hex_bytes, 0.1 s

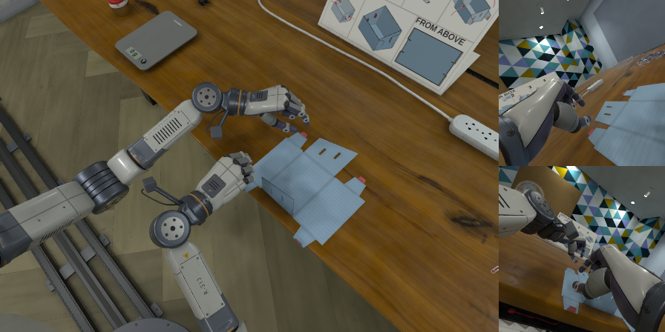R -78 688 379, 41 71 57, 58 -68 44, 11, tips 15 28 125, 15 65 126, 6 43 74, -10 40 66, -21 39 59. L 56 688 484, 68 72 -15, -73 68 -5, 12, tips 15 -28 125, 15 -65 125, 6 -44 74, -10 -40 66, -21 -39 59. Camera 758, -8 87 48, 100 9 0

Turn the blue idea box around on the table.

800800800800800800E18800800800800800800800800800800800800800800800800800800800800800E578C97A27F080279180D80181183280180080E800800800
